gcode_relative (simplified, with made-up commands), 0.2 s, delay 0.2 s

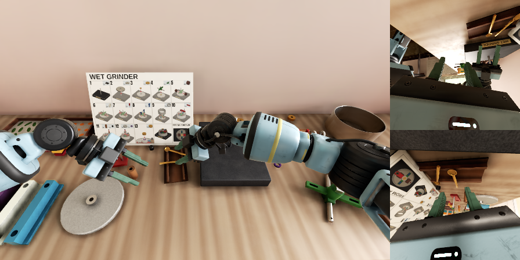R 534 57 77, 12 65 -75, -96 -12 -26, 46. L 418 157 146, -6 -73 -68, 91 -31 26, 46. Base. Head 0 44. Camera 166 0 555, 72 0 -69, 0 -100 0

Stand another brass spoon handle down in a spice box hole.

T1 G91 G1 X0.0 Y0.2 Z-0.8
